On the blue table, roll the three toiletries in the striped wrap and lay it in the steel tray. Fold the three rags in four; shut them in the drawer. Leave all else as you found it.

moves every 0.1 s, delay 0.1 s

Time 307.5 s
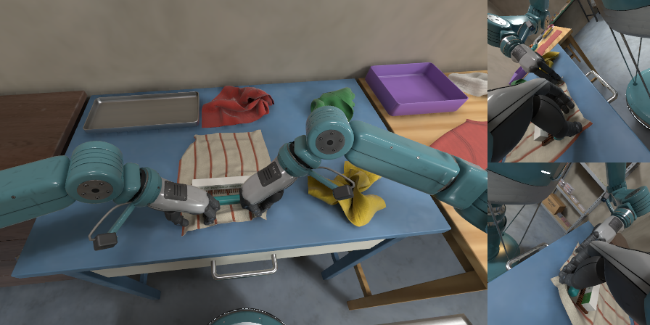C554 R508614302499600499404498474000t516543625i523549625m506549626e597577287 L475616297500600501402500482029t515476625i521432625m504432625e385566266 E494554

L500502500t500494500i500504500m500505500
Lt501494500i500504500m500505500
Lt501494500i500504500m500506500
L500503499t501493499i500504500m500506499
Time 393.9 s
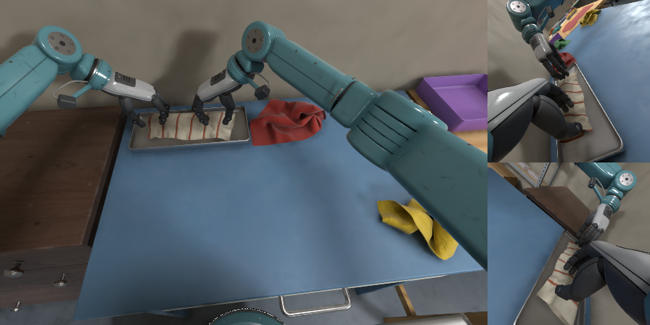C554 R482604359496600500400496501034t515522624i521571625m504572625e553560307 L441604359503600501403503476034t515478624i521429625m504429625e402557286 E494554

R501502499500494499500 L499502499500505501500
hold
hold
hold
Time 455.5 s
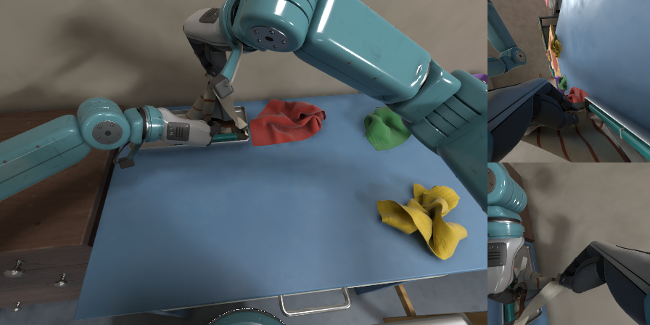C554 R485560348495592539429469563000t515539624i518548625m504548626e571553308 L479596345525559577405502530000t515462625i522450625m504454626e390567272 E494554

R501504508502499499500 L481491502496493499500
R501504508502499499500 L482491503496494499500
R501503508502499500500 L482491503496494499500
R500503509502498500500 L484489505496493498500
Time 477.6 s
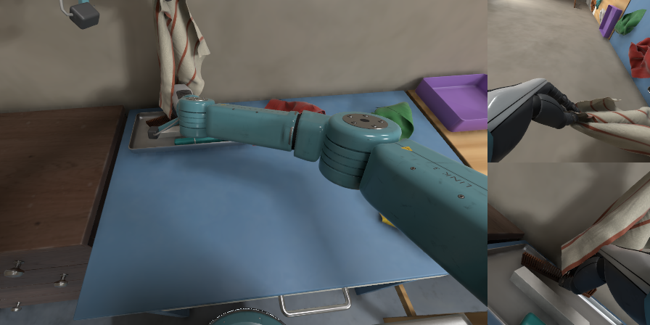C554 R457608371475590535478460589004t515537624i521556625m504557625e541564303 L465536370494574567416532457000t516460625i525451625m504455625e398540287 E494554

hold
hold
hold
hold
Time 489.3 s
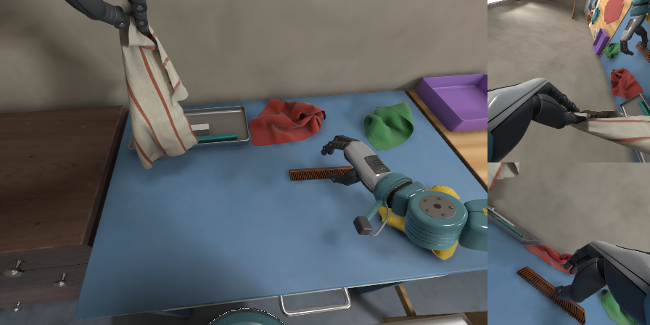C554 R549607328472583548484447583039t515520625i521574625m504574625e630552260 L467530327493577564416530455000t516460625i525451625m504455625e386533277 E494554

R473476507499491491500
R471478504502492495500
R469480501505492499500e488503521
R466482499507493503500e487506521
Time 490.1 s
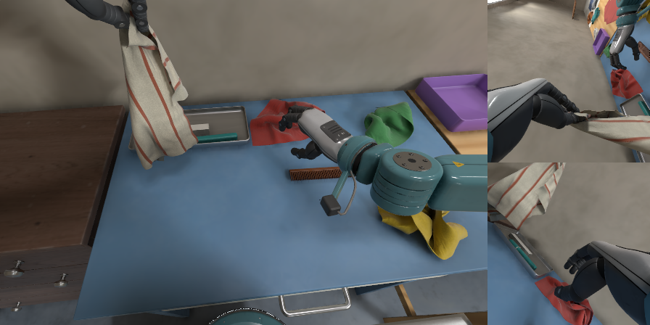C554 R523588331468581550461441571039t515519625i521574625m504574625e620554278 L467530327493577564416530455000t516460625i525451625m504455625e386533277 E494554

R464483498508494505500
R464482499508493504500
R464482499508493504500e476506520
R465483499508494504500e476505519
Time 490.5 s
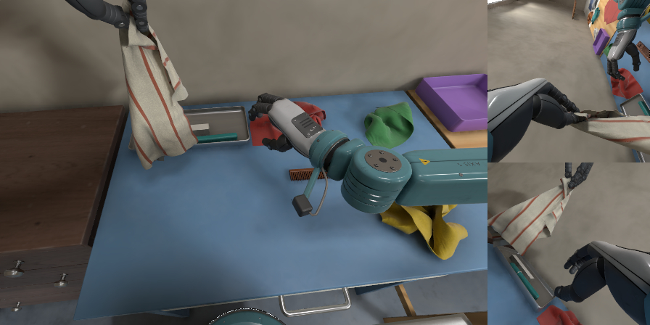C554 R507581330459572555459431560039t515519625i521574625m504574625e611560286 L467530327493577564416530455000t516460625i525451625m504455625e386533277 E494554

R471487499506495503500e480505515
R480491499504496502500e486505509
R490495499503498502500e493503505
R497498500501499501500e498501501
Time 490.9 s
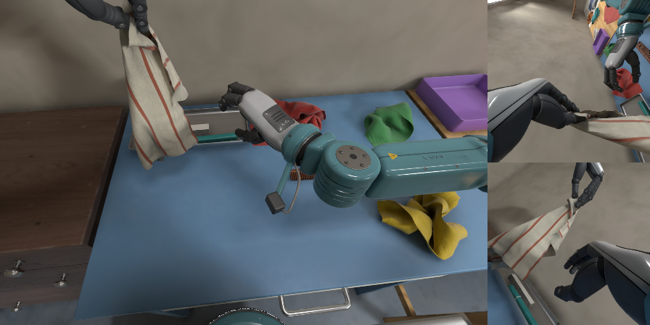C554 R495575330451565558458424550039t515519625i521574625m504574625e602562293 L467530327493577564416530455000t516460625i525451625m504455625e386533277 E494554

R500500500
hold
hold
R500499500499501502500t500505500i500498500m501497500 L500500501499498499500
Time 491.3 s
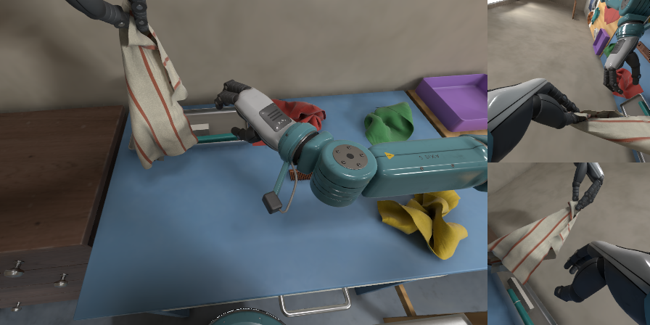C554 R494574330450564558458423549039t515519625i521574625m504574625e602562293 L467530327493577564416530456000t516460625i525451625m504455625e386533277 E494554

R500497500497502505500i500496500m501495500 L501500501499496499500
R500495499495503508500 L501500501498493499500
R501494499493504510500t500503499i500499500m500499500 L501500500498490499500
R501494498493505511500t501508498i500497499m500499499 L501499500498489499500
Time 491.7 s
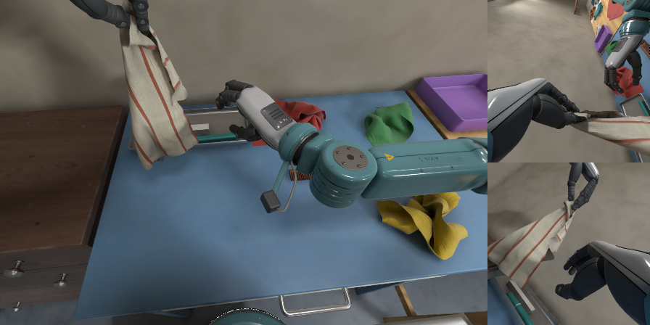C554 R494573330448563557465423553031t515524625i521571625m504570625e601563293 L467530328491578562419530450000t516460625i525451625m504455625e388532278 E494554

R500494498493505511500t500499500i500499500m499500500 L501499500497490500500
R500494498493505511500t500498500e495507500 L501500501497490499500
R500493499493505511500t500496501i500500501m500500501 L501500501497489499500
R500494499493505511500 L501500501497489499500
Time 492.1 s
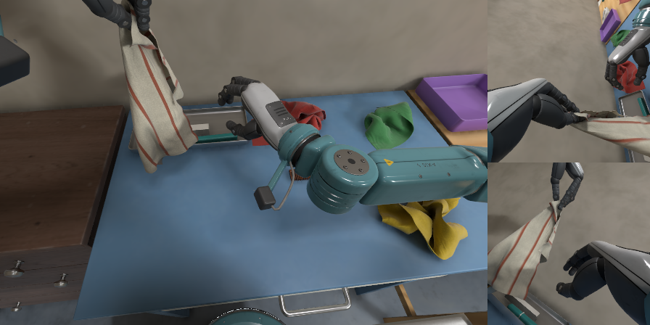C554 R494570329442560554481425563029t515526624i521570625m504570625e600567292 L467530328483580557428529437000t516460625i525451625m504455625e392529282 E494554

R501494498493504511500 L502499501498490499500
R501494498493504511500 L501499501498490499500e512489506
R500494498493505511500 L501499501497490500500
R500494498493505511500 L501499500497490499500
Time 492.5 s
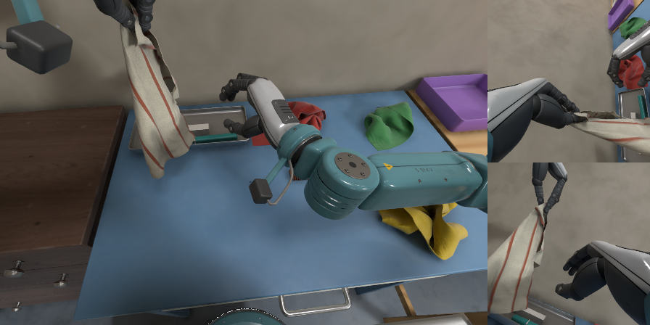C554 R494567328435556552498430572030t515524624i521569626m504569626e598571291 L467530328476583551439527426000t516460625i525451625m504455625e397525285 E494554

R500494499493505511500 L501501501498489499500e510487504
R499495499493504511500 L501500501498489499500e506481500
R498495498492504510500 L500499501498490499500e506479498
R498495498491504509500 L500499500498491498500e506480497
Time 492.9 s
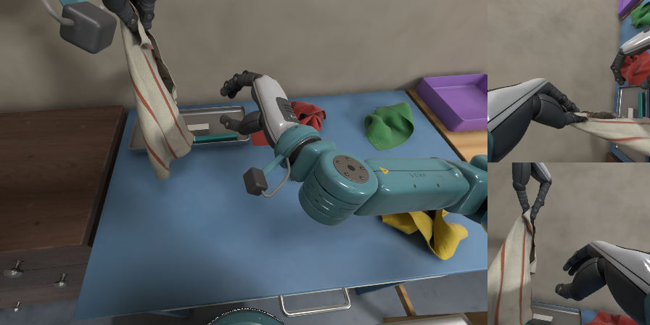C554 R493565327430550551514439578030t515524624i521569626m504569626e594575291 L467530328469585543452525416000t516459625i525451625m504455625e401519287 E494554

R497496498490503509500 L500500501498491498500e505482498
R497496498490503510500 L501500501498490498500e507481497
R497496498490503510500 L501499501499490498500e507482497
R497496498491503509500 L500499501499490498500e507482496
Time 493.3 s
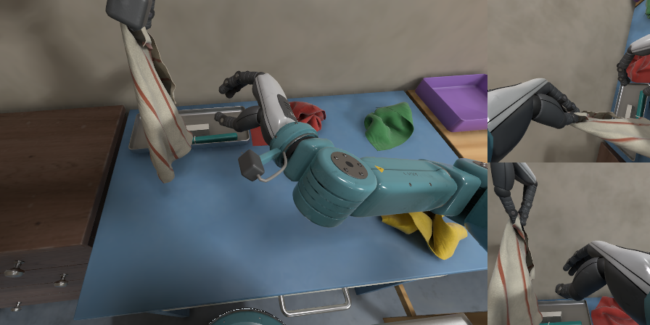C554 R492563327426547548525454585030t515524624i521569626m504569626e589578291 L467530328466587536465524409000t516459625i525451625m504455625e404511286 E494554

R496496498491503509500e488504503 L500500501498491498500e507482495
R496496498490503509500 L500500501498491498500e508482495
R497496498490503509500 L501500500498490498500e510483496
R497496498490503510500 L500500501498490498500e509483495
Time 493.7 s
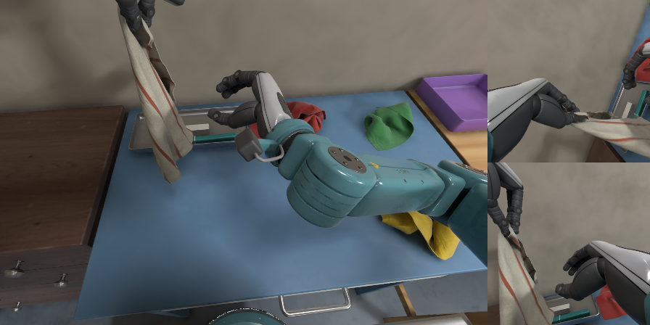C554 R490561326421543545534470589030t515524624i521569626m504569626e584580292 L467530328464589529479522405000t516459625i525451625m504455625e407503284 E494554

R497496498491503510500 L500499501499490498500e508483494
R497496498491504509500 L500499501499490498500e508484494
R497496498491504509500 L500500501498491498500e510486495
R497497499492502507500 L501500501498493498500e508488495
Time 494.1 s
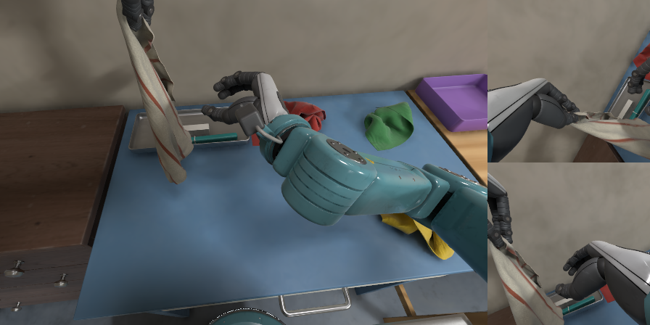C554 R489559325418538543542488590030t515524624i521569626m504569626e578583292 L467530328463590521494521402000t516459625i525451625m504455625e411496282 E494554

R498498499494501505500 L500499500499495498500
R499499499497501503500 L500499500500497499500
L500500500
hold
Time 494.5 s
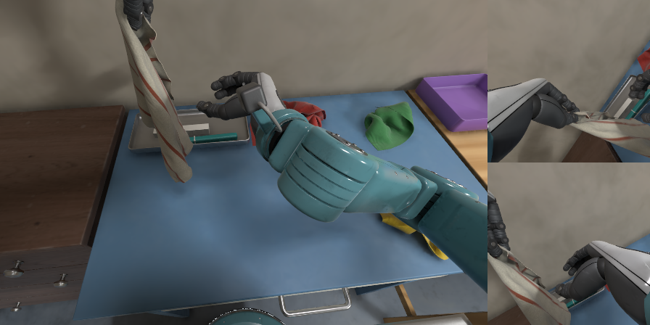C554 R488557324416534542544500590030t515524624i521569626m504569626e575584292 L467529328464592517502519402000t516459625i525451625m504455625e414493280 E494554

hold
hold
hold
hold
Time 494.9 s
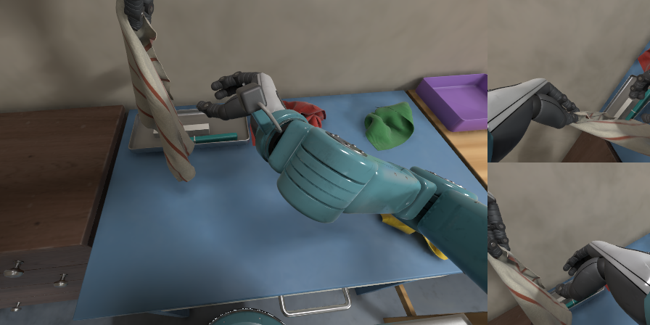C554 R488557324416534542545500589030t515524624i521569626m504569626e575584292 L467530328463592517502519402000t516459625i525451625m504455625e414493280 E494554

hold
hold
hold
hold
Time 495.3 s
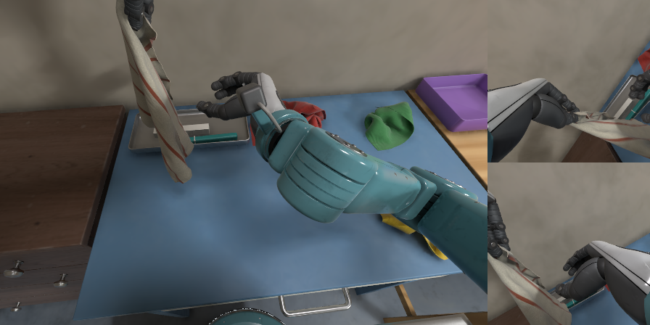C554 R488557324416534542545500589030t515524624i521569626m504569626e575584292 L467530328463592517502519402000t516459625i525451625m504455625e414493280 E494554

hold
R496499503500502500500t500502500i500498500m500498500
R492497506500504501500t500504499m500498499
R487496509501506502500t500509498i500494499m500497499
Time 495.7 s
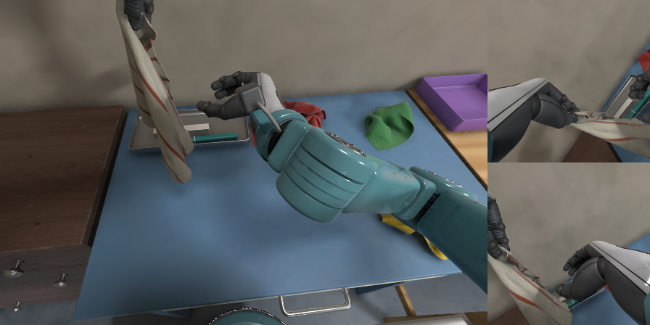C554 R488557325416534543546500589029t515524624i521569626m504569626e573584292 L467529328463592517502519402000t516459624i525451625m504455625e414493280 E494554

R484495512501507502500t500502500i500498500m500499500
R482495513501506501500t500505499i500496499m500498500
R482496513501504501500t500497501i500502500m500499500
R482498514499499502500e489495504
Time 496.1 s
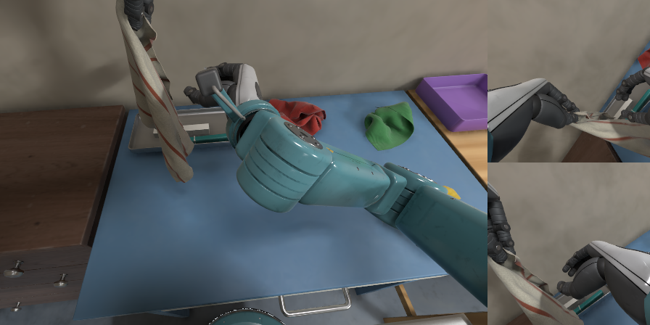C554 R481555330420532550553500585021t515530624i521565625m504567625e563584294 L467529328463592517502519402000t516459624i525451625m504455625e414493280 E494554

R483499514497494503500e498494504
R486499512497492503500
R490500508498494502500
R495500504499497501500
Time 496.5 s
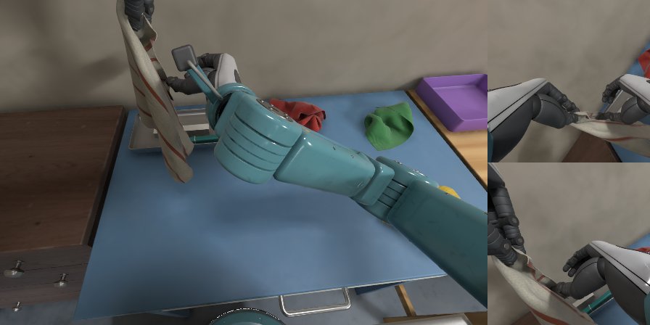C554 R474555335416531545548504587023t515528624i521567625m504566625e561582296 L467530328463592517502519402000t516459624i525451625m504455625e414493280 E494554

hold
hold
hold
R499500500501502499500
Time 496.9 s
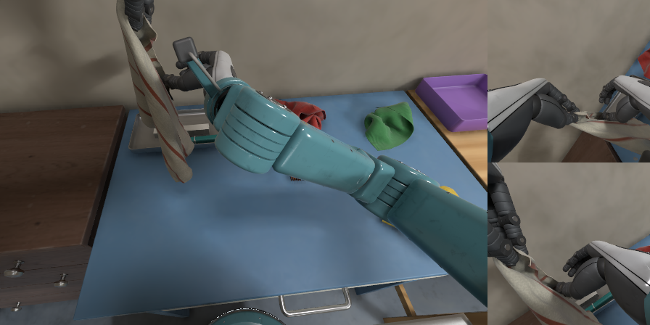C554 R473555336415530542546506589024t515528624i521567625m504566625e561582296 L467530328463592517502519402000t516459624i525451625m504455625e414493280 E494554

R498500499502505498500
R496500498502508498500
R496500498502510498500
R495500499502509498500
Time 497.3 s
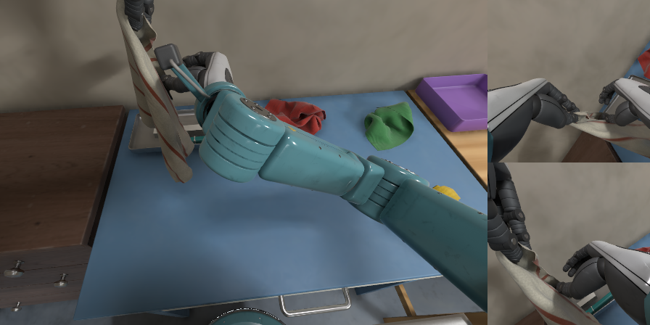C554 R472555336419531550553502585024t515528624i521567625m504566625e557582296 L467530328463592517502519402000t516459625i525451625m504455625e414493280 E494554

R495501501502506499500
R494503503
R494503505
R493503505
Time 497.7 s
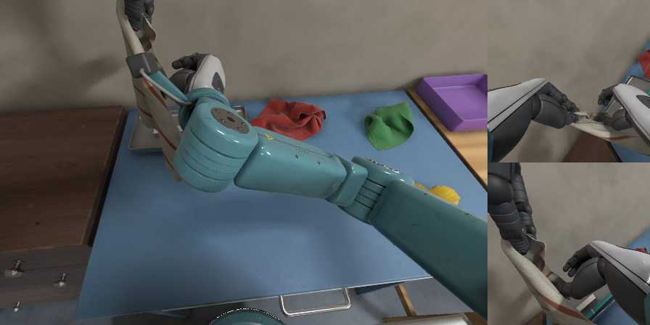C554 R470556337424531557559500580024t515528624i521567625m504566625e551581295 L467530328463592517502519402000t516459625i525451625m504455625e414493280 E494554

R494503505e498497502
R495502504
R496501503
R498501501
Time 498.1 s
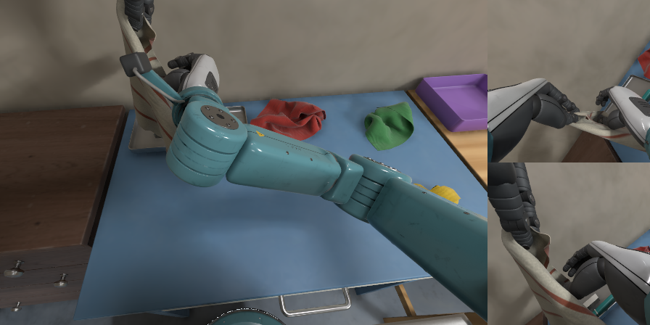C554 R467557339424531557559500580024t515528624i521567625m504566625e550581296 L467530328463592517502519402000t516459625i525451625m504455625e414493280 E494554

hold
hold
R500500500
hold
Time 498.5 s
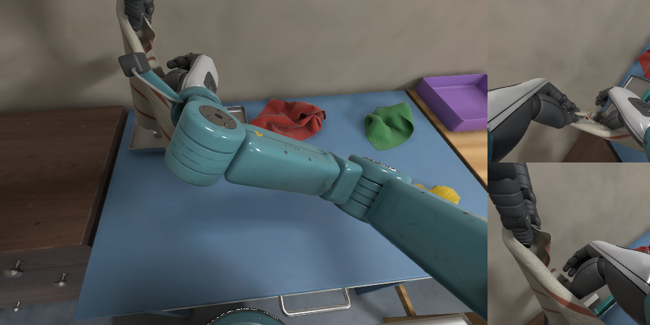C554 R467557339423531556559500581024t515528624i521567625m504566625e550581296 L467530328463592517502519402000t516459625i525451625m504455625e414493280 E494554

hold
hold
hold
R499501500t500503500i500498500m500498500
R499502501t500505500i500496500m500496500
